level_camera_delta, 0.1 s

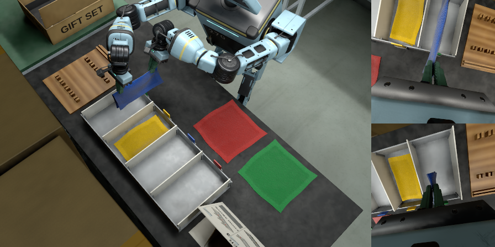R -290 1271 899, -15 98 -14, -66 0 75, 6. L -158 1272 1013, -31 91 -27, -66 0 75, 7. Base. Camera 1479, 0 87 50, 100 0 0

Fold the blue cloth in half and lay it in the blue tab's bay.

R500500500500500500502 L500500500500500500501 B528534500
